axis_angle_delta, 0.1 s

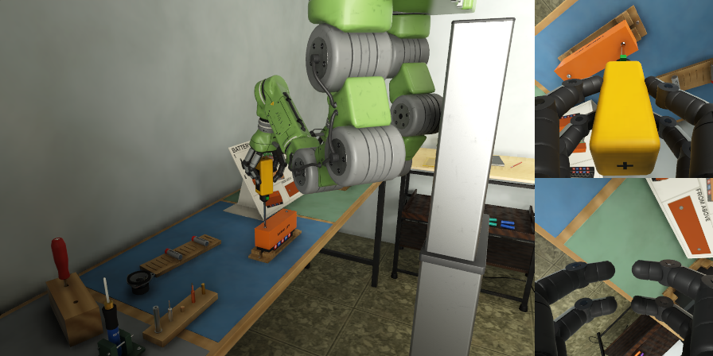R 359 -433 215, 26 -22 -94, 72 -60 34, 14, tips 18 -15 131, 18 15 131, -18 14 130, -18 -15 130. L 409 -69 255, 19 -11 -98, 54 84 1, 35, tips 19 25 146, 18 -26 146, -18 -24 145, -18 25 145. Base. Camera -148 871 599, 48 -82 -30, -87 -50 -2

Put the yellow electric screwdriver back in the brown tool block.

right position: 0.0 0.0 0.0; rotation: -0.39 -0.91 0.12 0.1; gripper: 1.4; thumb: 0.0 0.1 0.0; index: 0.0 0.0 0.0; middle: 0.0 0.0 0.0; ring: 0.0 0.0 0.0
left position: 0.0 0.0 0.1; rotation: 0.01 0.02 1.00 5.4; gripper: 2.0; thumb: -0.2 -3.3 -1.5; index: 0.5 5.0 -3.1; middle: 0.5 4.6 -2.7; ring: 0.5 -4.7 -2.9
base: 0.0 0.0 0.0
